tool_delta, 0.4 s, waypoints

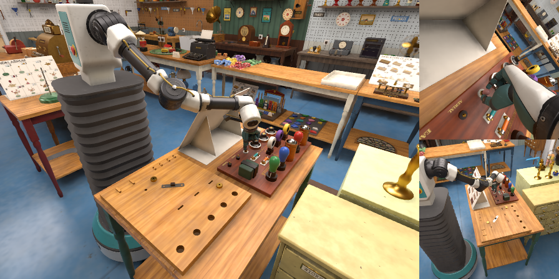R 187 559 875, -1 100 -6, 32 5 95, 9, tips 18 29 124, 15 62 125, 7 45 69, -10 42 62, -21 40 56. Base. Camera 597, 1 51 86, 100 -1 0

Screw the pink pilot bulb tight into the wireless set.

R500500500500500500494t485505500i515496500m500500500l500500500 B500500500
